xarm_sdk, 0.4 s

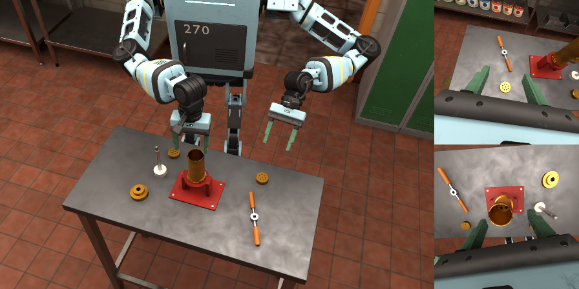R 566 6 231, 12 0 -99, -1 -100 0, 80. L 486 271 197, 71 -22 -67, -30 -96 1, 66. Base. Camera 1328 171 1140, -65 -7 -76, -13 99 1
right.set_servo_cartesian([565.6, 6.0, 231.2, 179.9, -7.1, -0.4])
right.set_gripper_position(614)
left.set_servo_cartesian([486.0, 270.8, 197.4, 179.5, -48.2, -16.8])
left.set_gripper_position(510)
base.move(0.0, 0.0, 0.0)

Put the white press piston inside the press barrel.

right.set_servo_cartesian([541.1, -45.4, 237.9, 180.0, -20.5, 9.1])
right.set_gripper_position(344)
left.set_servo_cartesian([486.1, 270.4, 197.3, 179.6, -48.1, -16.8])
base.move(0.0, 0.1, 0.0)
